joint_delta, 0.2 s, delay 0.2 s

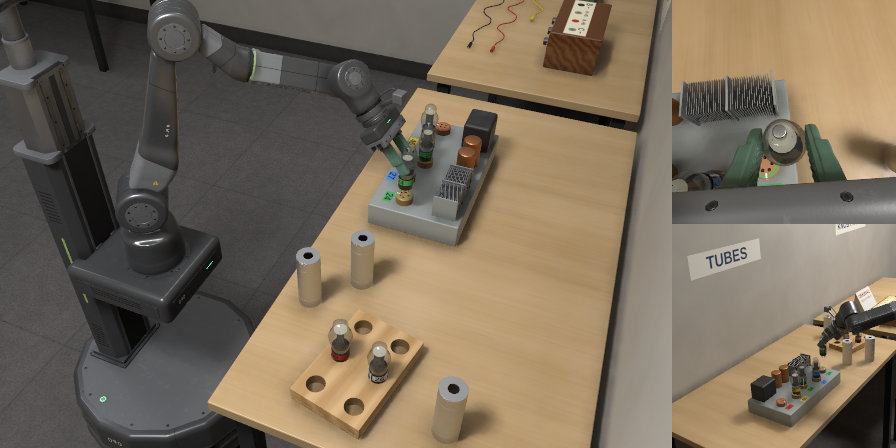R joints -34 26 81 -33 45 55, 631 219 191, 63 -4 -77, -5 -100 1, 37. Torso joints 296. Base. Camera 939 -892 1029, -30 69 -66, 92 39 -1

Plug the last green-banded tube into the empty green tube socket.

R460522505466506579490 B500500500
